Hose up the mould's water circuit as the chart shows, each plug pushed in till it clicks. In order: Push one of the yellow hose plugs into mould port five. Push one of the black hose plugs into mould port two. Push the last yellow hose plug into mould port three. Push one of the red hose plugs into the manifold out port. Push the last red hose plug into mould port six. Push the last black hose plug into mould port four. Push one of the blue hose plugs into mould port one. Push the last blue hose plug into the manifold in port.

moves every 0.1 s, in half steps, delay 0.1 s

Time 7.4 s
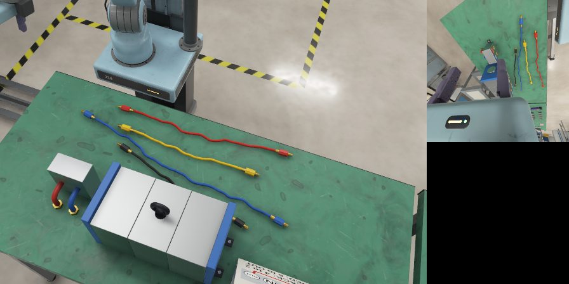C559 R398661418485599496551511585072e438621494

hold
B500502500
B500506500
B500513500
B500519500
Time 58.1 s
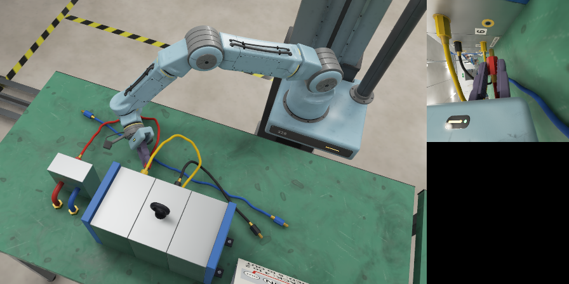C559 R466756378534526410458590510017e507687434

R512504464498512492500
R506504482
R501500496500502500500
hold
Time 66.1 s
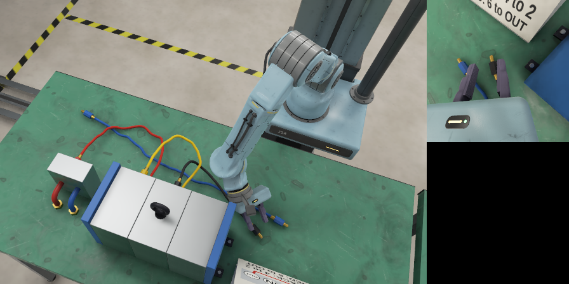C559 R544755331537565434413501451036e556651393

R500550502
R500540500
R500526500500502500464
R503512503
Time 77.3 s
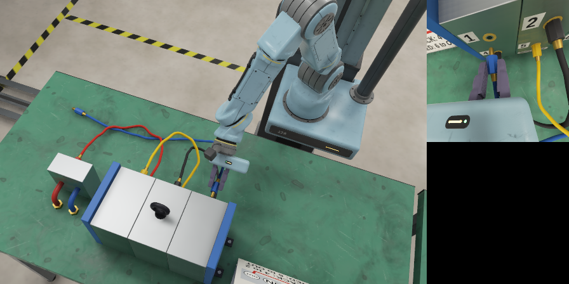C559 R514736354473558423406501534017e562635414

hold
hold
R499500488
R499500478
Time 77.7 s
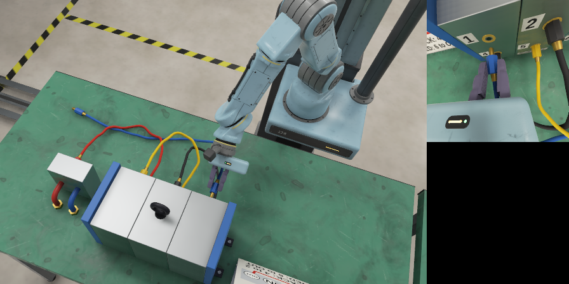C559 R514736354473558423406501534017e562636414

R496500474
R493500479
R493500479
R493502479
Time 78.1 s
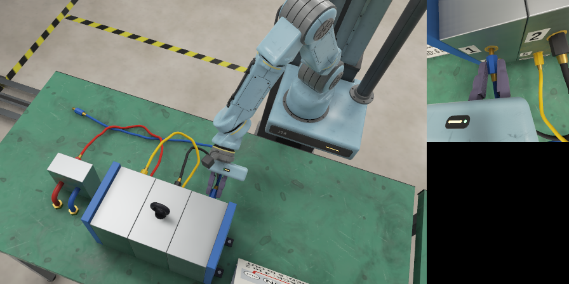C559 R513736349473558423406501534017e561637411

R492500475
R491500473
hold
hold
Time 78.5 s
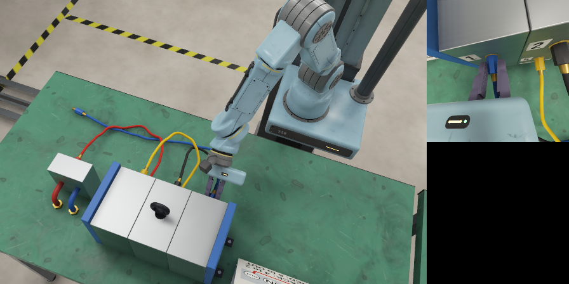C559 R512736346474559424406501533017e561638410

R499500494
R503500503
R503500505
hold
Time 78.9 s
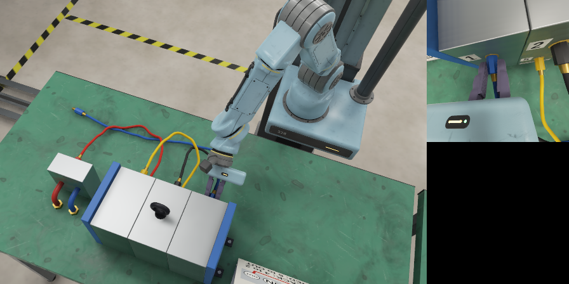C559 R512736346473558423406501534017e561638410

hold
R500500500500500500500
hold
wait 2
R500500502500500500514
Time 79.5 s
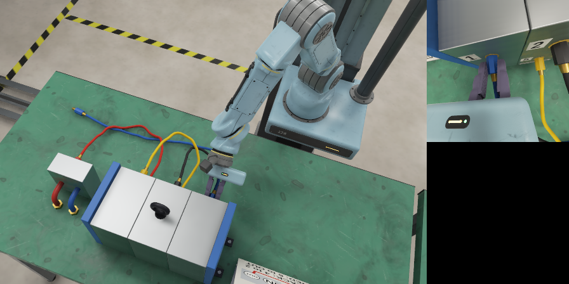C559 R512736346473558423406501534017e561638410

R500500502500500500513
hold
hold
hold
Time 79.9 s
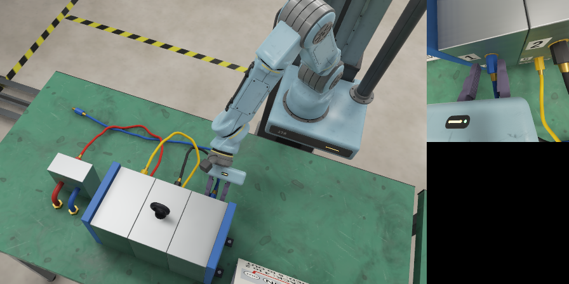C559 R512736346473558423406501534031e561638410

hold
hold
hold
R500480516
R495460538500502500500
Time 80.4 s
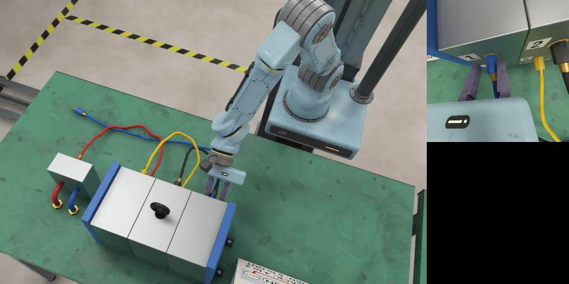C559 R512736346473558423406501534030e561638410

R473454566500510500500
R444460582500518500500
R420472586500528500500
R409484580500538500504
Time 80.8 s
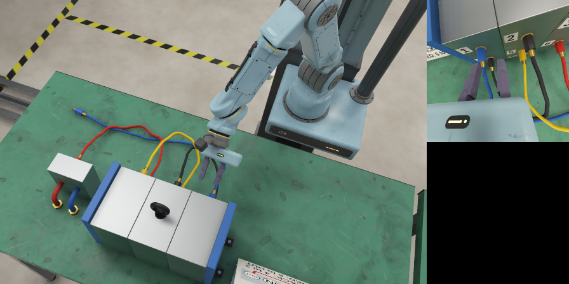C559 R506727359467558425409501541030e564632420

R402492578500544500500
R402494580500546500500
R405498581499548502500
R405504581499550502500
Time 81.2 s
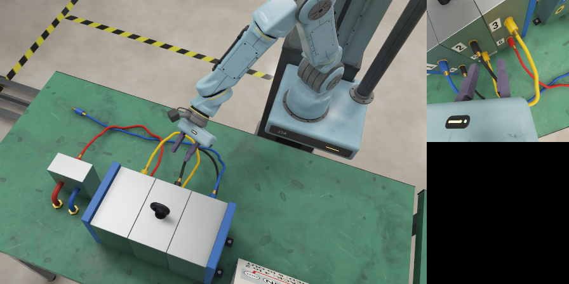C559 R488725375449558436423501563034e562632423

R400510580500550502500
R400516578500550502500
R403522575500548502503
R405528573500548502503e452544463
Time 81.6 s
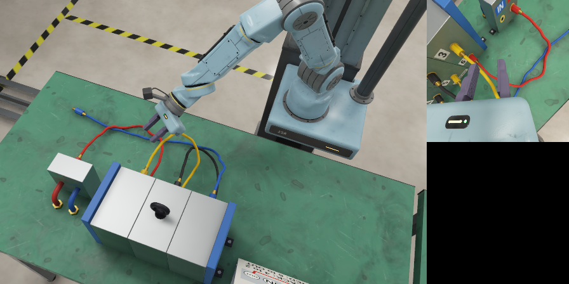C559 R465727395427557462455501589034e555637419

R403534574500548502503e448554455
R405538573500548502495e445566446
R409542572500550502500e446578439
R411544572500550502500
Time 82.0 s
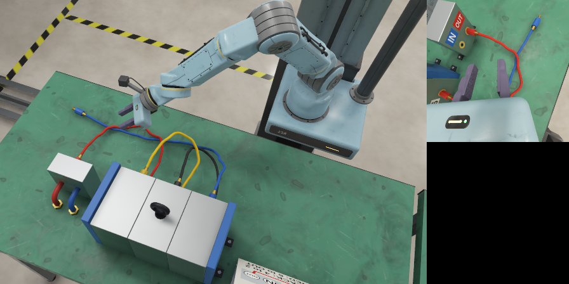C559 R444733412418556490489501599037e544648410

R413548573502552501500
R419548572503550503500
R432542560501544504500
R446532546500534502500
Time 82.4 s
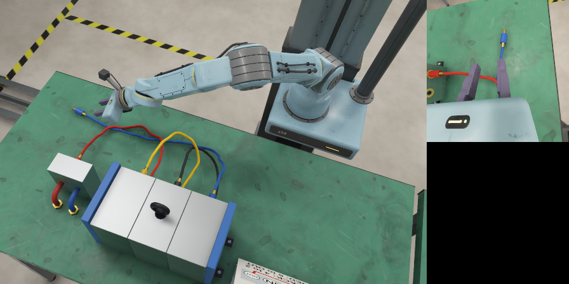C559 R427742427419556519523501597032e531670398

R461524532500524502500
R472518521500516500500
R486510510502510500500
hold
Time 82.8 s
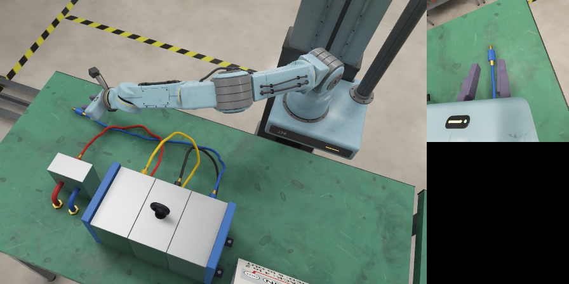C559 R417748436425555537545501589032e524685396

hold
R500500500
R496502501
R484512502
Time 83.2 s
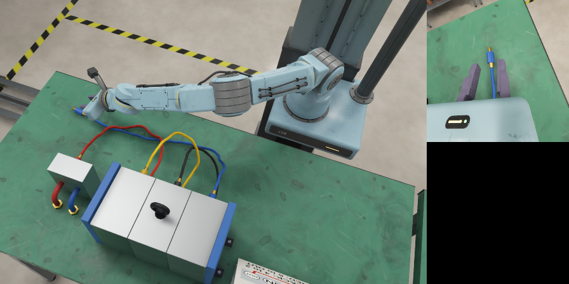C559 R416749437426555539547501588032e524687395

R470524503
R460540504
R460550504
R470552503
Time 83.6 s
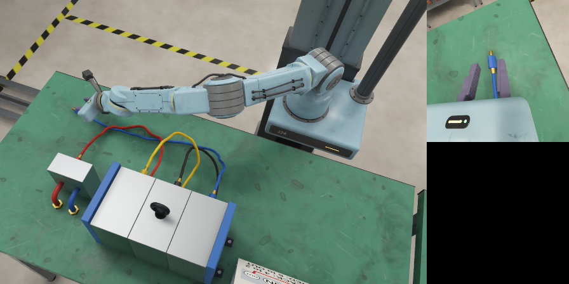C559 R410754438426555540547500588032e519693397

R482546502
R492532500
R498522499498500500468
R497510497
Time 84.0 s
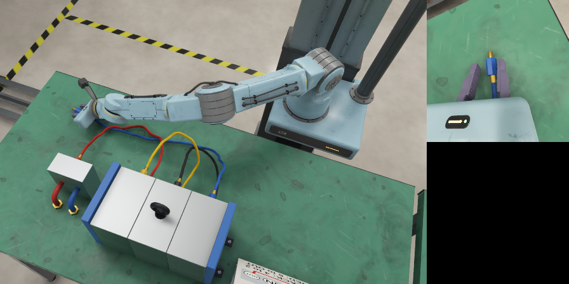C559 R405763438426555540547500588032e515703400

R497502495500500500500
hold
hold
hold
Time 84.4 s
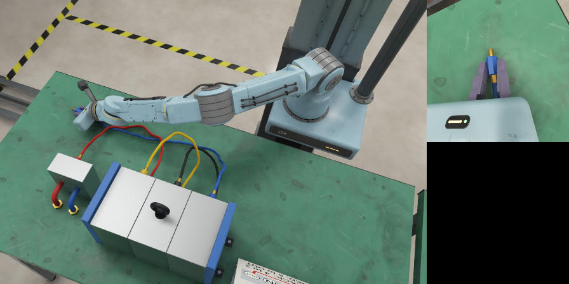C559 R404765438426555539547501588018e515704400

R511480510500492500500
R521460517500480500500
R533446517500470500500
R543446506500460500500
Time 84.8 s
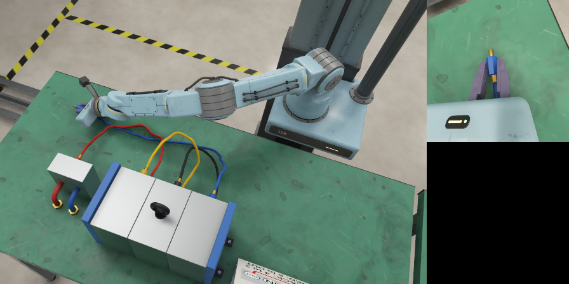C559 R406762439424554536544501590017e515696402

R549452490498454500500
R552458479498450499500
R547468466500450498500
R543474456498450499500
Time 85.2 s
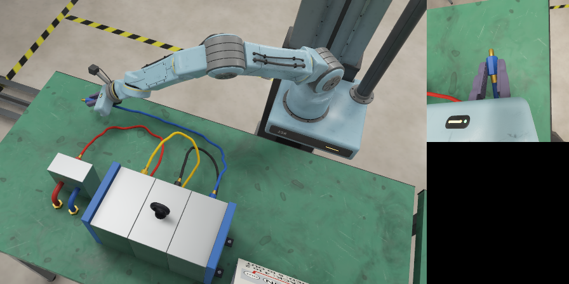C559 R417750438416554508510500599017e520671417

R535482448498450499500
R529484443500450500500
R525490436500450500500e498482566
R521496435498450499500e491494562
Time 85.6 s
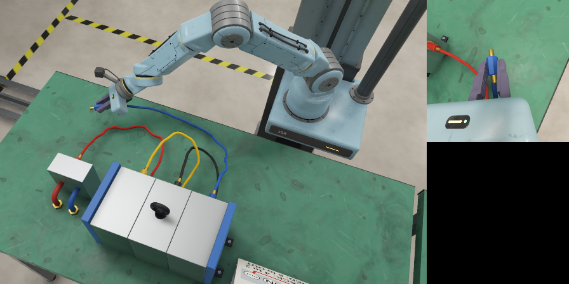C559 R424746429418554481477500597017e522660431

R515500436498450499500e487506548
R515504435500450498500
R512508433500450500500
R508512434500450500500
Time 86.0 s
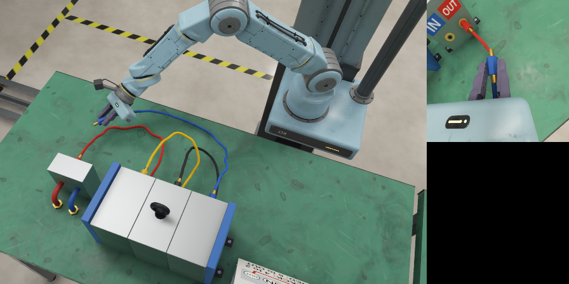C559 R428745415431554452444501583017e520661441

R500520432500450498500
R493528430500452498500
R489530431500458500500
R488526437500466500500
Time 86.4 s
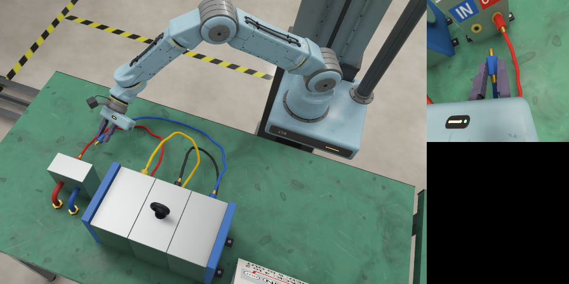C559 R429749398457555428415501552017e513671442

R487520450500476500500
R490516461500484500500
R495508479
hold
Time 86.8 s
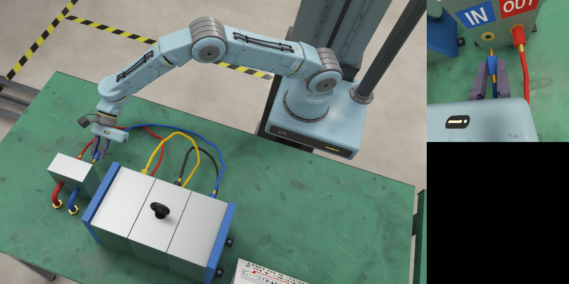C559 R426754386472555421406501534017e508683437

hold
hold
R499502486
R495504472
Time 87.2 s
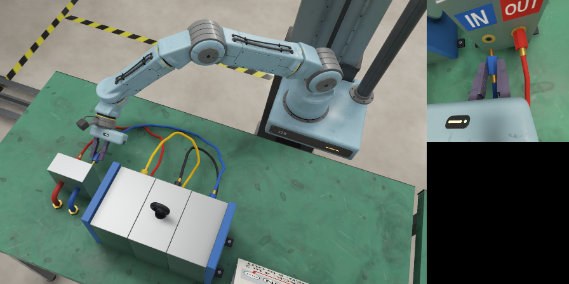C559 R426754385472555421406501534017e508684436

R494504468
R492500477
R493498481
R493500479
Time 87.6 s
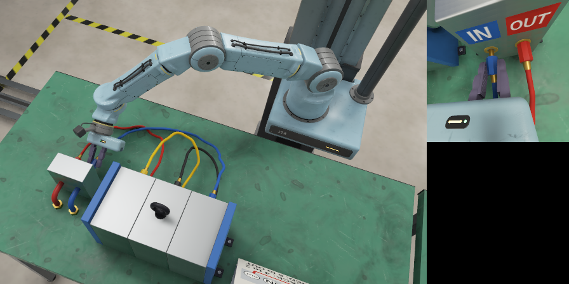C559 R424755379472555421406501534017e507686433

R492500475
R491500473
hold
hold
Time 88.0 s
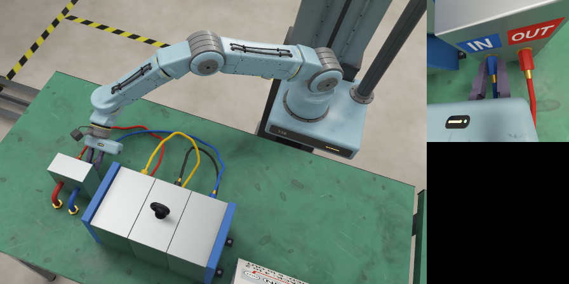C559 R423755377473555421406501533017e507688431

R499500496
R503500503
R503500505
hold
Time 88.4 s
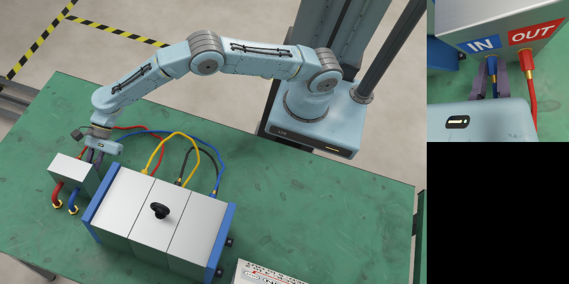C559 R423755377472555421406501534017e507688431

R503500505500498500500
hold
hold
R500498500500500500500
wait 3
R500500502500500500514
R500500502500500500513
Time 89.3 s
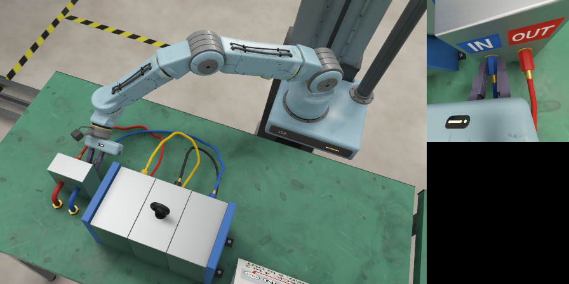C559 R423755377472554421406501534017e507688431

hold
hold
hold
hold
R501482514
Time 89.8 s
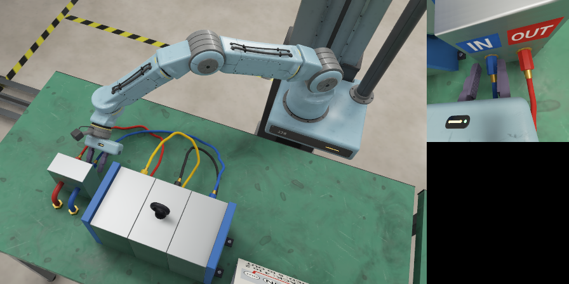C559 R423755377472554421406501534030e507688431

R503460528498498500514
R498434544494498501500
R492422549492500502528
R488412552490500502500
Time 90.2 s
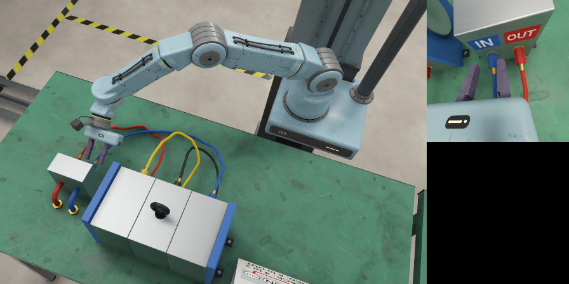C559 R423747382472553420406501533038e508682435

R487412548488500503517
R488426542489500505500
R490442533491500504507
R491458523494500501500
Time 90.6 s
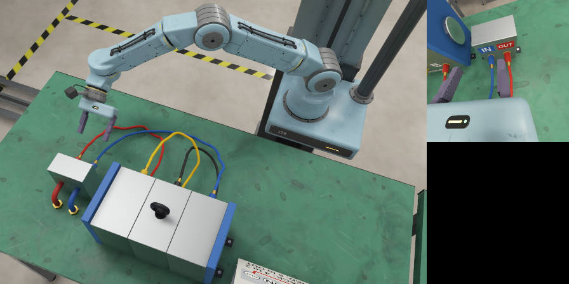C559 R421730392471546416406501534067e511675443

R494472516496500501500
R498484507
R499494502
hold
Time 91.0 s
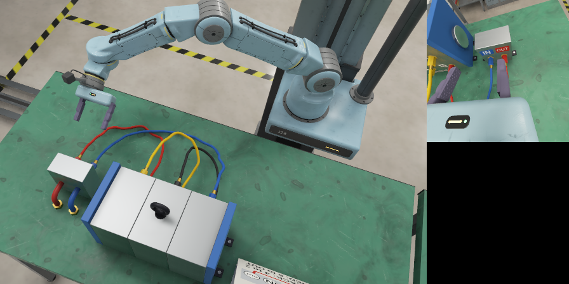C559 R420722397470543415406501534072e512673446

hold
hold
hold
hold
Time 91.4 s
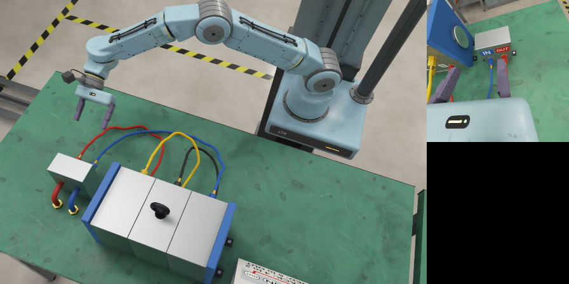C559 R420722397470542415406501534072e512673446

hold
hold
hold
hold
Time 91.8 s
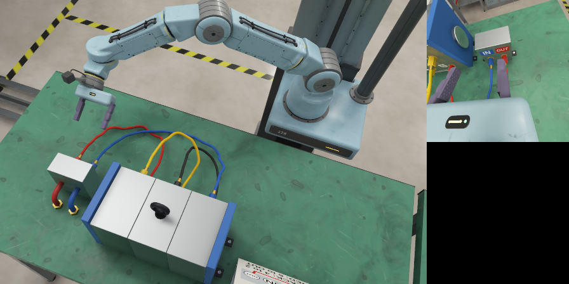C559 R420722397470542415406501534072e512673446

done
